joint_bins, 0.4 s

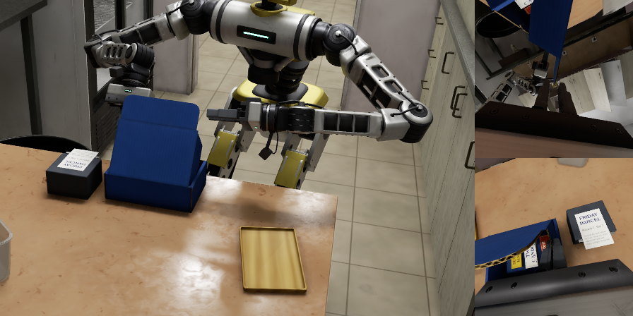R joints 53 50 -54 122 -136 77 47, 501 -169 789, 64 17 -75, 24 -97 -2, 2. L joints 48 58 -59 119 -46 21 78, 429 46 873, 29 -95 -8, 78 19 60, 18. Torso joints 226. Base. Camera 1663 689 1518, -80 -37 -48, -45 89 6

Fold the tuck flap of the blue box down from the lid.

128 128 128 128 128 128 128 0 118 124 136 126 137 128 120 41 128 128 128 128
